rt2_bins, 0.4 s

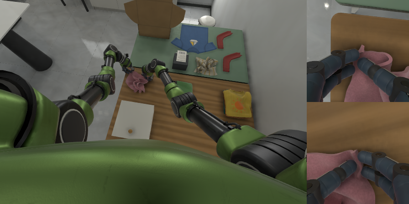R 612 137 18, 8 5 -100, -21 -98 -7, 2, tips 0 -10 145, 12 8 147, -12 11 146. L 652 297 18, 6 -6 -100, -1 -100 6, 0, tips 0 8 146, 12 -7 147, -12 -10 147. Base. Camera 88 10 871, 35 5 -93, 15 -99 0

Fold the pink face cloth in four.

0 128 129 128 128 128 128 255 128 129 128 128 127 128 128 126 128 128 128 128 128 128 128 255 128 129 128 128 130 128 128 133 128 128 128 128
